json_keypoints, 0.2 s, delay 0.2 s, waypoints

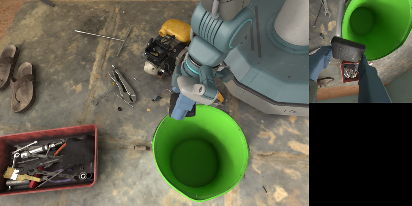R 380 396 327, 26 31 -91, -8 95 30, 71. Camera 358 588 819, 16 -39 -91, -98 -13 -11
{"arm": {"points": [348.2, 358.8, 436.1, 383.4, 352.7, 312.9, 376.4, 439.2, 340.1]}}

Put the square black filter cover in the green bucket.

{"arm": {"points": [311.7, 444.1, 437.1, 339.6, 448.7, 313.6, 337.0, 524.4, 342.4]}}
